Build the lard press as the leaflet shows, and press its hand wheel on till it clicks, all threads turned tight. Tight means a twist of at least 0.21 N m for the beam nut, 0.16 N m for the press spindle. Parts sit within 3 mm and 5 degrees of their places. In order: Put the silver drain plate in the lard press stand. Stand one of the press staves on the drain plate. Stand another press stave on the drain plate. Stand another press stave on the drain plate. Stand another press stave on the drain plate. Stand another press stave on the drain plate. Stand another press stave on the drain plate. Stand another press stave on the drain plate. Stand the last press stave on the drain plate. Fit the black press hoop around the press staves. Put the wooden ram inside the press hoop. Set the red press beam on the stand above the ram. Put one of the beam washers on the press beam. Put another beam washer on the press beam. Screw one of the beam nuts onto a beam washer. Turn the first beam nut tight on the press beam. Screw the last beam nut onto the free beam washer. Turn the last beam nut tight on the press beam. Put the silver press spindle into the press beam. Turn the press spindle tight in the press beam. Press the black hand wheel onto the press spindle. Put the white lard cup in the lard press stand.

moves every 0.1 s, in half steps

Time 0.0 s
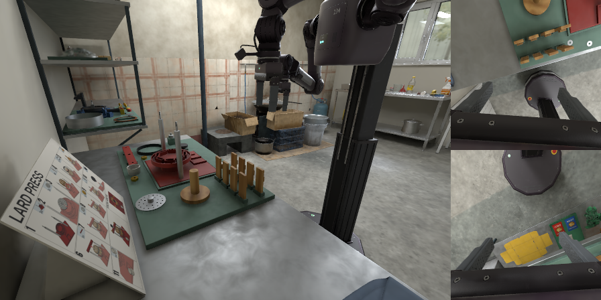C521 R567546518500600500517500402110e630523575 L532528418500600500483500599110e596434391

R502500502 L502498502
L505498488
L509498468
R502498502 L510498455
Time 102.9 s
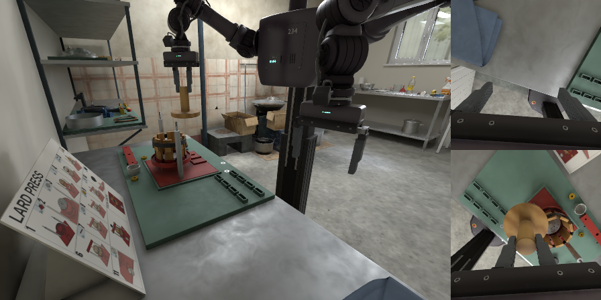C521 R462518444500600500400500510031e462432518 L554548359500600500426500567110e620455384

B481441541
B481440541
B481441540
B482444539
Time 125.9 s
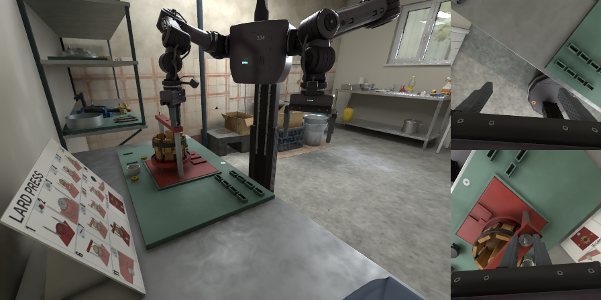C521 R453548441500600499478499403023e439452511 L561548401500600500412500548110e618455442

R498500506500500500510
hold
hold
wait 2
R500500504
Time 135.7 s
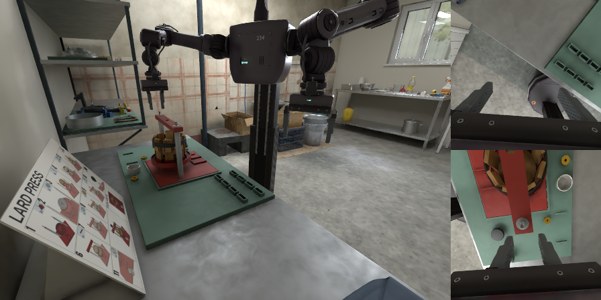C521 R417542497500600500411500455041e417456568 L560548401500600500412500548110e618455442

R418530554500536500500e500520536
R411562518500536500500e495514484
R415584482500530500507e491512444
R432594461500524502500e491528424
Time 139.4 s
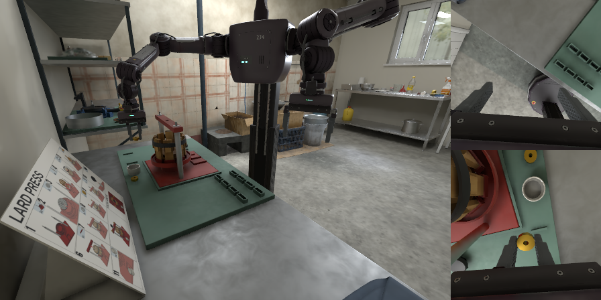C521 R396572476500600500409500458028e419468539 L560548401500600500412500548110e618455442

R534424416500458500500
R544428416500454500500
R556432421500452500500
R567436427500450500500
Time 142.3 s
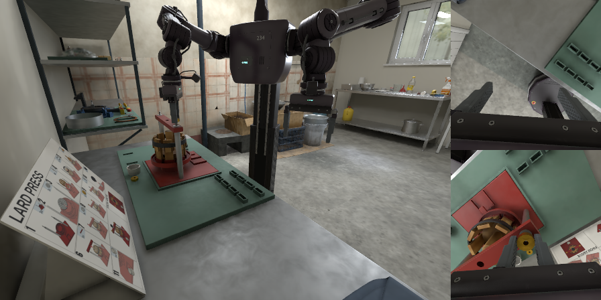C521 R453545441500600500503500400028e440449511 L561548401500600500412500548110e618455442

hold
hold
R498506504
R498510504500508500500
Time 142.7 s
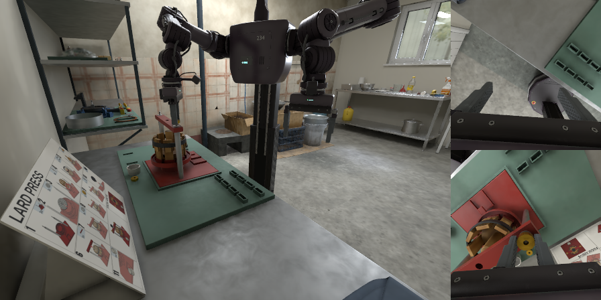C521 R453546441500600500502500400027e440450511 L561548401500600500412500548110e618455442

R500508504500548500500
R500504506500594500500
R500504504500612500500
R500504504500616500500e498516498
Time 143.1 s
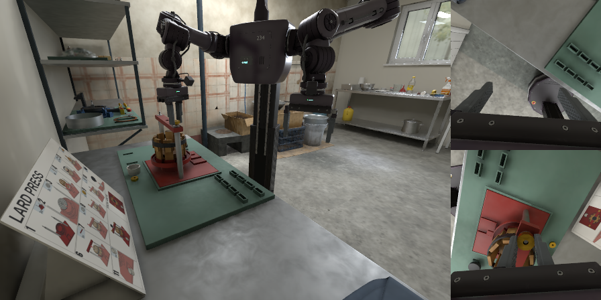C521 R453546441500600500438500422027e438454511 L561548401500600500412500548110e618455442

R500504504498618500500e500508498
R500504504500618500500e502508496
R500504504500618500500e502508496
R500504504498618500500e502506496
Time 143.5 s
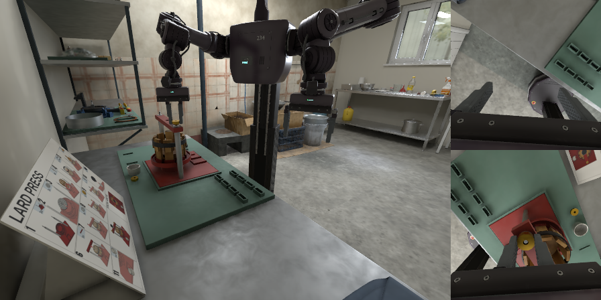C521 R453546442500600500400500500027e438455511 L561548401500600500412500548110e618455442

R500504504500618500500e506502494
R498504504500618500500e506506492
R498504502500618502500e504504496
R498504502500618500500e506506492
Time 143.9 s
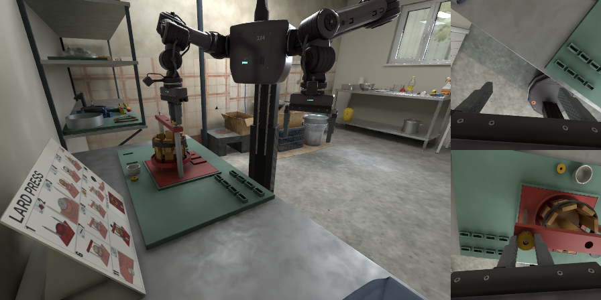C521 R453546441500600500438500578027e438455511 L561548401500600500412500548110e618455442

R498504504500618500500e504508494
R498504504500618502500e506502494
R498504504500618500500e506500494
R498504504500616500500e504506494
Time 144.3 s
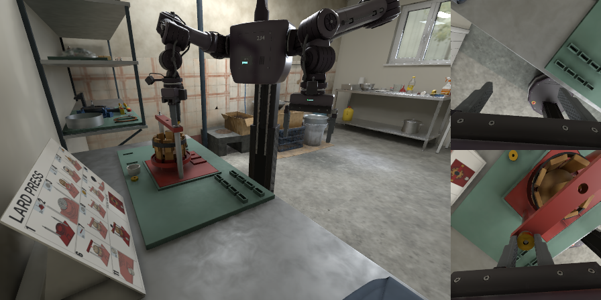C521 R454546441500600500522500598027e438454511 L561548401500600500412500548110e618455442

R498504504500618500500e506506492
R496504504500618500500e504508494
R498504504500618500500e506506492
R498504506500618500500e506500494
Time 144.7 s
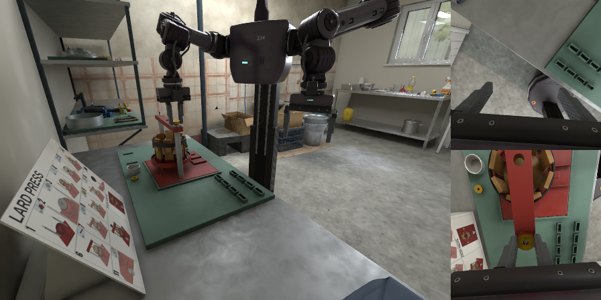C521 R453546441500600500590500544027e438455511 L561548401500600500412500548110e618455442

R498504506500618500500e506506492
R498504506500618500500e506506492
R498504506500618500500
R498504506500610500500e500520494
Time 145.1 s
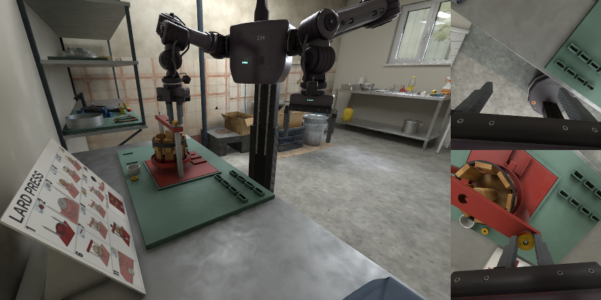C521 R453546441500600500591500458027e438456511 L561548401500600500412500548110e618455442

R498504506500568500500
R498504506500524500500
hold
hold
R500504506500502500510
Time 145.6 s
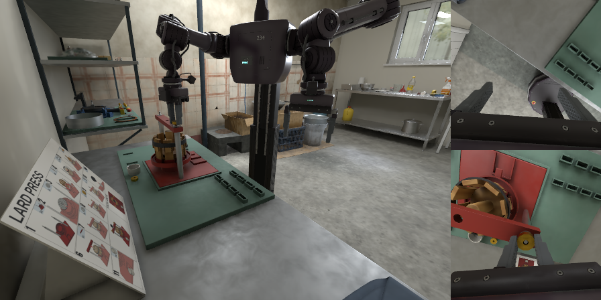C521 R453546441500600500581500441027e437457511 L561548401500600500412500548110e618455442

R500504506500502500509
hold
hold
hold
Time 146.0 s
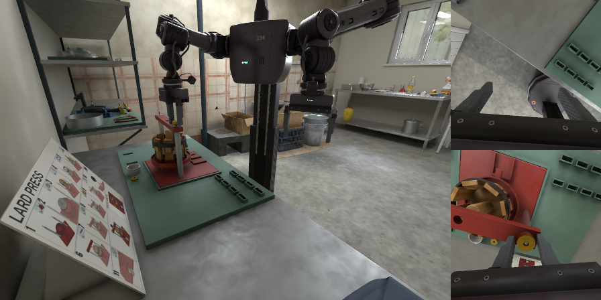C521 R453547441500600500580500440037e437457511 L561548401500600500412500548110e618455442

R498500504
R498498504500472500500
R500498504500424500500
R500498504500394500500e516476491
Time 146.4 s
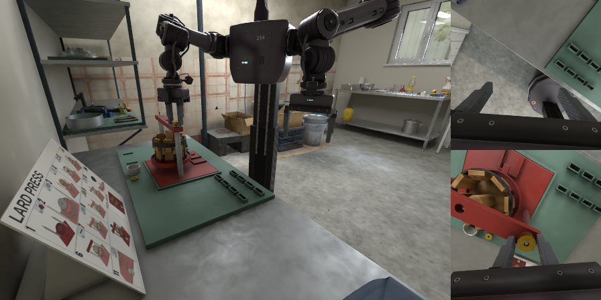C521 R453547441500600500593500464036e438456511 L561548401500600500412500548110e618455442

R500498502500386500500
R500498502500384500500
R500498504500384500500
R500498504500384500500e520474491
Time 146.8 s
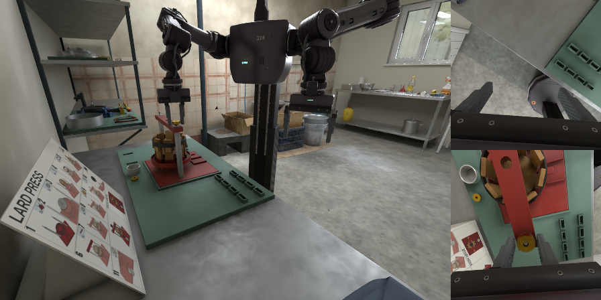C521 R453547441500600500587500550036e440450511 L561548401500600500412500548110e618455442

R498498504500384500500
R498498504500384500500e510494494
R500498504500384500500e504504496
R500500504500384500500e504506494
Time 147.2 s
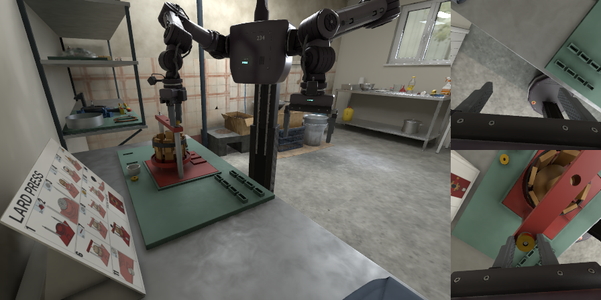C521 R453547441500600500515500599036e442447511 L561548401500600500412500548110e618455442

R498498504500384500500e504502496
R498498504500384500500e506500494
R500498504500384500500e504504494
R500498504500384500500e502510494
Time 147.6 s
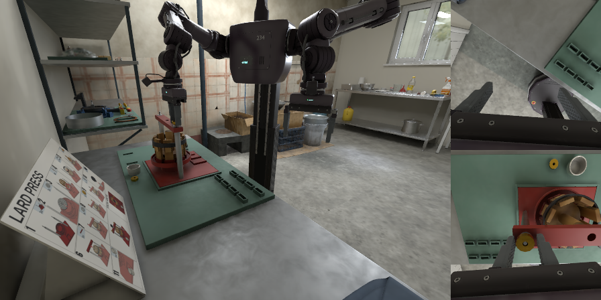C521 R453546441500600500432500573036e442446511 L560548401500600500412500548110e618455442

R500500504500384500500e504504496
R498500504500384498500e506502494
R498498504500384500500e504502496
R500498504500384500500e504506494
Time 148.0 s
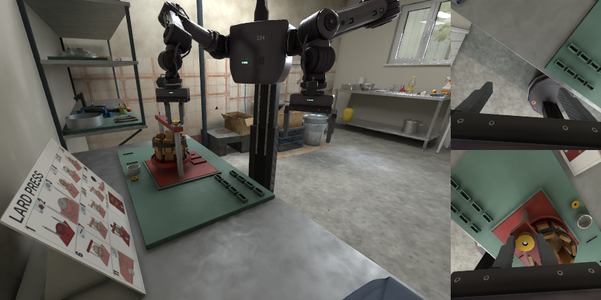C521 R453547441500600500400500493036e442446511 L561548401500600500412500548110e618455442

R500498504500384500500e504504494
R500498502500382500500e506502494
R500498502500384500500e506504494
R500498504500384498500e504506494
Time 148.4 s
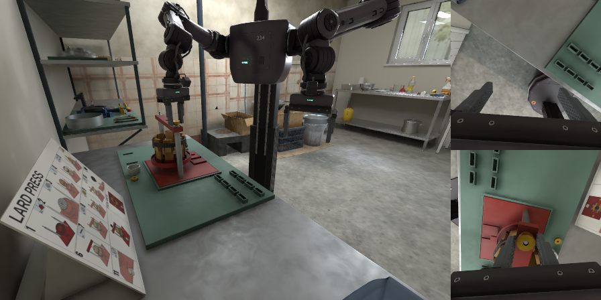C521 R453546441499600500443500418036e442446511 L561548401500600500412500548110e618455442

R498498504500384498500
R498498504500410500464e512494491
R500498504500458500500
R500500504500490500500
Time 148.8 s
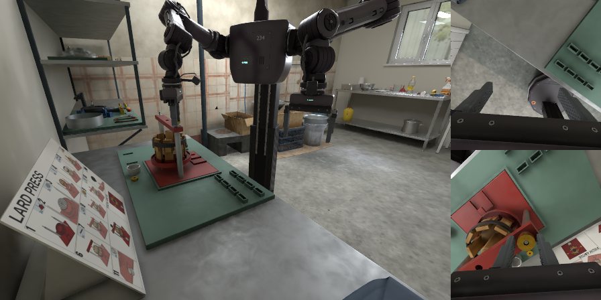C521 R453546441500600500503500400036e443445510 L561548401500600500412500548110e618455442

hold
hold
hold
R498498504500528500500
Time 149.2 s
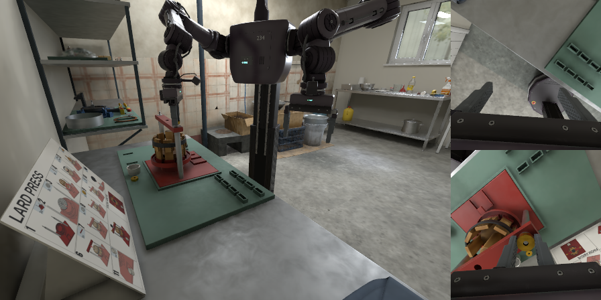C521 R453546441500600500504500400028e443445510 L561548401500600500412500548110e618455442

R500498504500576500500
R500498504500606500500
R500498504500614500500
R500498504498616500500
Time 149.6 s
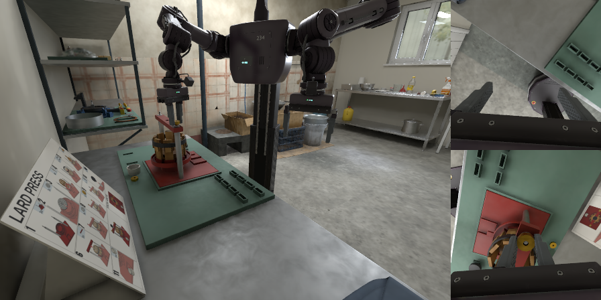C521 R453546441500600500437500422028e440450511 L560548401500600500412500548110e618455442

R498498504498616500500
R498498504500616500500
R498498504500616500500e504508494
R498498504500616500500
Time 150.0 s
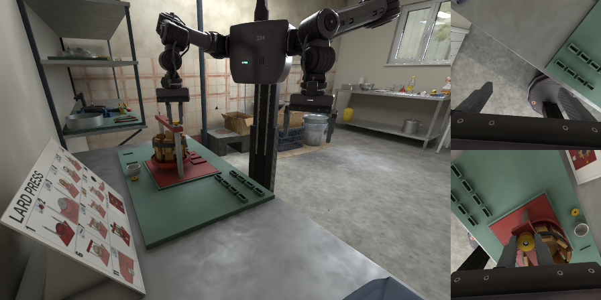C521 R453546441500600500400500500028e438454511 L561548401500600500412500548110e619455442

R498498504500616500500e506506492
R498498504500618500500e508500492
R498498504500618502500e508502492
R498498504500616502500e508498494
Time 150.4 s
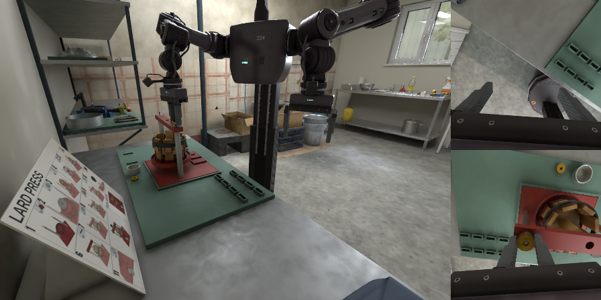C521 R453546441500600500438500579028e438455511 L561548401500600500412500548110e618455442

R498498504500616500500e506496496
R498498504500616500500e506502494
R498498504500616500500e506506492
R498498504500618500500e504506494
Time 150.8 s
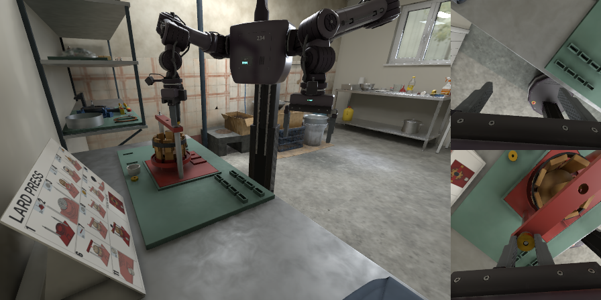C521 R453547441500600500522500597027e438455511 L561548401500600500412500548110e618455442

R498498504500618500500e506502494
R498498504500616500500e508498494
R498498504500616500500e506502494
R498498504500616500500e506500494
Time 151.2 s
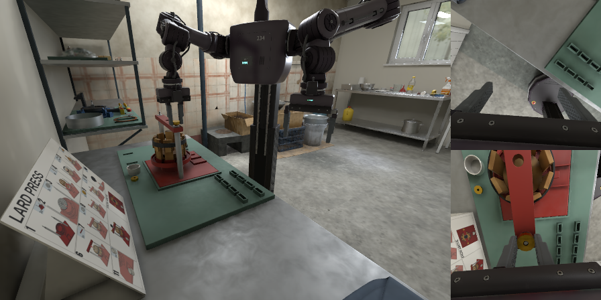C521 R453547441500600500590500543027e438455511 L561548401500600500412500548110e618455442

R498498504500616500500e506506492
R498498504500616500500e506502494
R498498504500616500500
R498498504500590500500
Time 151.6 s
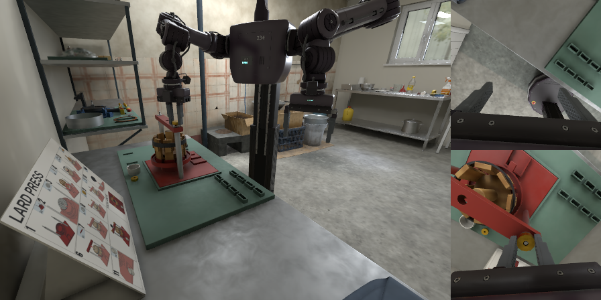C521 R453547441500600500590500457027e438456511 L561548401500600500412500548110e618455442

R498498504500542500500
R498498504500510500500
hold
hold
R498498504500500500510
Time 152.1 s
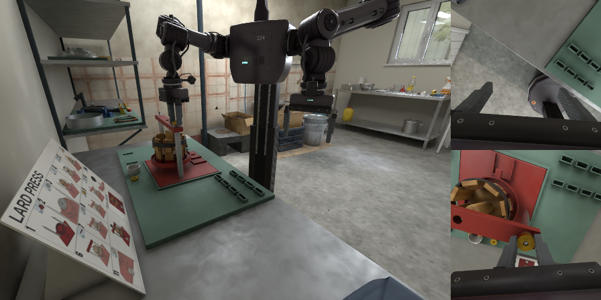C521 R453547441500600500580500440027e437457511 L561548401500600500412500548110e618455442

R498498504500500500508
hold
hold
hold
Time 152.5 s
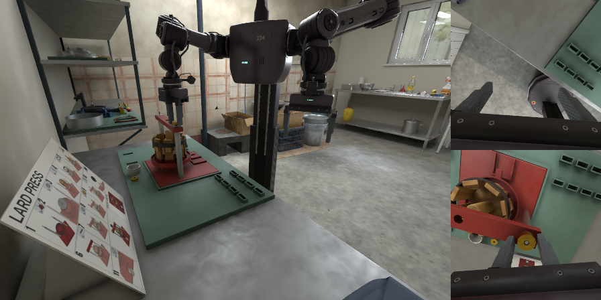C521 R453547441500600500580500440035e437457511 L560548401500600500412500548110e618455442

hold
R502498504500474500500
R502498504500426500500e512482493
R500500504500394500500
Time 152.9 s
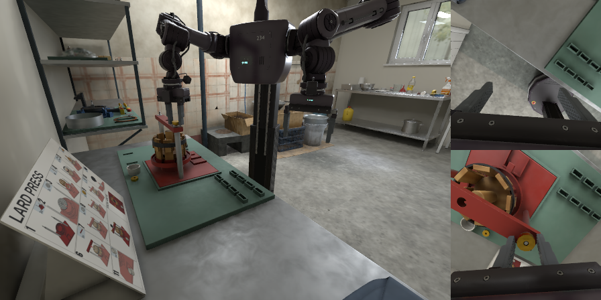C521 R453547441500600500597500474035e438455511 L561548401500600500412500548110e618455442

R500498504500384500500
R500498504500384500500e518472493
R498498504500384500500
R498498504500382500500
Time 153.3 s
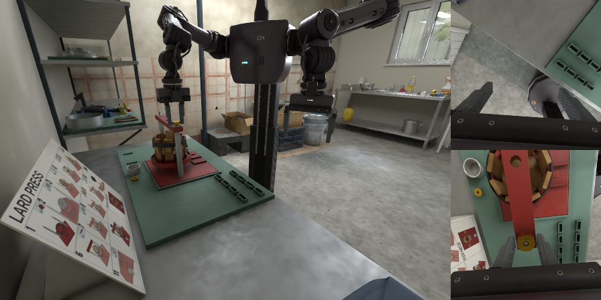C521 R453546441500600500580500559035e441449511 L561548401500600500412500548110e618455442

R500500504500384500500
R500500504500386498500e508498494
R498498504500384498500e504502496
R498498504500384500500e504502496
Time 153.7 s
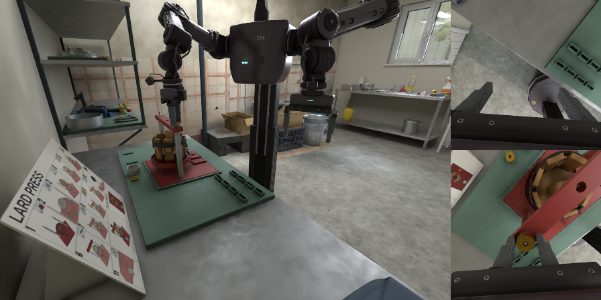C521 R453547441500600500504500600035e442446511 L561548401500600500412500548110e618455442

R500498504498384500500e504504494
R500500504500384500500e504506494
R500500504500384500500e504506494
R500498502500384500500e504506494
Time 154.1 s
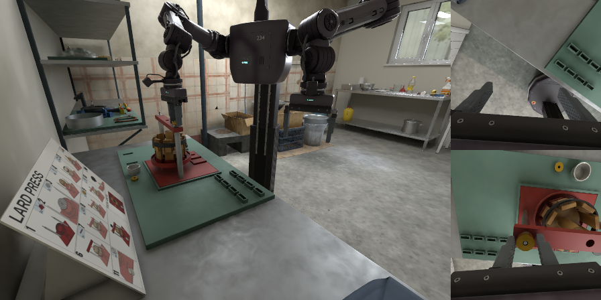C521 R453547441500600500424500566035e442446510 L561548401500600500412500548110e618455442

R498498504500384500500e504506494
R498500504500384500500e506500496
R500500504500384500500e506500496
R500498504500382498500e504502496
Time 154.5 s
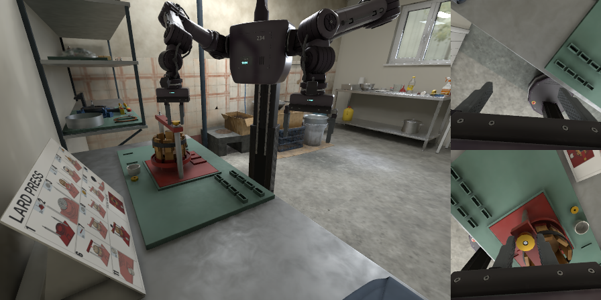C521 R453547441500600500402500482035e442446510 L561548401500600500412500548110e618455442

R500498504500384498500e500508496
R498498502500384500500e504506494
R500500504500384500500e506502494
R500498504500384500500e504502496
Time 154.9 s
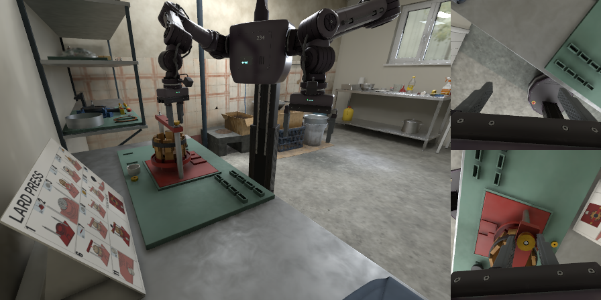C521 R453547441500600500453500412035e442446510 L561548401500600500412500548110e618455442

R500498504500384500500
R500498504500410500464
R498498504500458500500
hold
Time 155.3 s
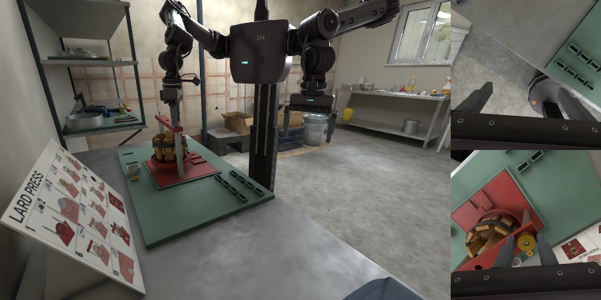C521 R453547442499600500503500400035e444444510 L561548401500600500412500548110e618455442

hold
hold
hold
hold
hold
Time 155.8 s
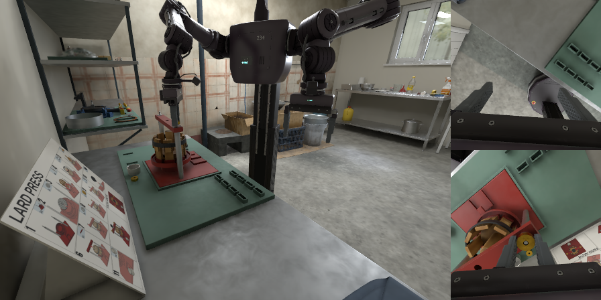C521 R453547441499600500503500400028e444444510 L561548401500600500412500548110e618455442

R500498504500526500500
R500500504500574500500
R500500504500606500500
R500500504500614500500
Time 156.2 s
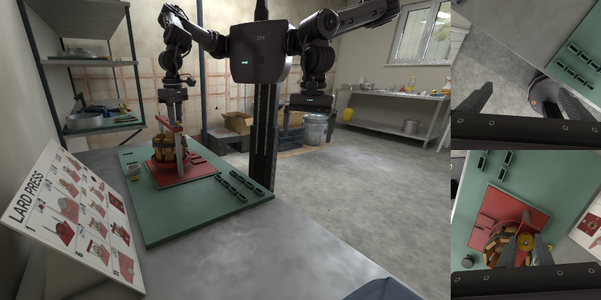C521 R453547441500600500446500416028e442447510 L560548401500600500412500548110e618455442

R500500504498616500500
R500500504498616500500
R500500504500616500500
R498500504500616500500e498520496
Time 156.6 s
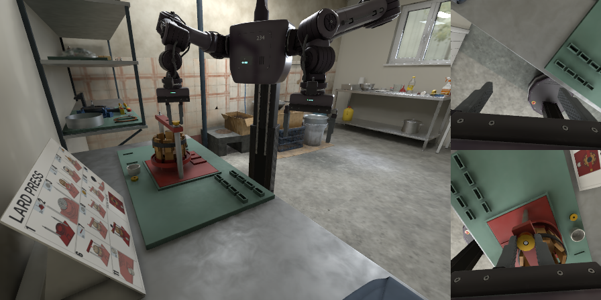C521 R453547441500600500401500489028e438454511 L561548401500600500412500548110e618455442

R498500504498618500500e502512494
R498500504500618500500e506502494
R498500504500616500500e508500492
R498500504500616502500e506502494
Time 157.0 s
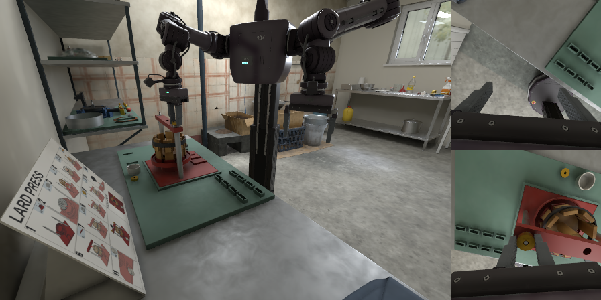C521 R453547441500600500430500571028e438455511 L561548401500600500412500548110e618455442

R498500504500616500500e506502494
R498500504500616500500
R498500504500616502500e506502494
R498500504500616500500e508498492
